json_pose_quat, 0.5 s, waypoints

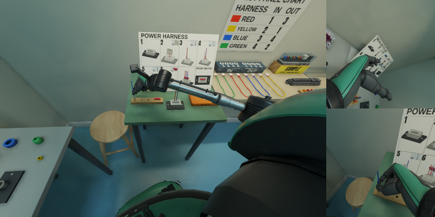R 566 -148 78, 25 53 -81, 91 -42 1, 0, tips 15 39 124, 16 54 126, 6 44 72, -10 40 64, -22 40 58. L 218 549 264, 90 -42 13, -44 -87 20, 96, tips 15 12 123, 21 -106 124, 4 -106 125, -13 -107 122, -28 -104 102. Base. Head -29 45. Camera 119 -39 500, 53 -34 -78, -48 -87 6
{"right": {"position": [0.566, -0.148, 0.078], "rotation": [0.164, -0.800, -0.514, -0.263], "gripper": 0.000, "thumb": [0.015, 0.039, 0.124], "index": [0.016, 0.054, 0.126], "middle": [0.006, 0.044, 0.072], "ring": [-0.010, 0.040, 0.064], "little": [-0.022, 0.040, 0.058]}, "left": {"position": [0.218, 0.549, 0.264], "rotation": [0.238, 0.655, -0.079, 0.713], "gripper": 0.096, "thumb": [0.015, 0.012, 0.123], "index": [0.021, -0.106, 0.124], "middle": [0.004, -0.106, 0.125], "ring": [-0.013, -0.107, 0.122], "little": [-0.028, -0.104, 0.102]}, "base": [0.000, 0.000, 0.000], "head": [-0.506, 0.792]}

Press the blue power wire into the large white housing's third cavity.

{"right": {"position": [0.489, -0.163, 0.088], "rotation": [0.164, -0.798, -0.514, -0.268], "thumb": [0.015, 0.040, 0.124], "index": [0.017, 0.052, 0.126], "ring": [-0.010, 0.041, 0.064], "little": [-0.021, 0.040, 0.058]}, "left": {"position": [0.217, 0.549, 0.263]}, "head": [-0.495, 0.791]}
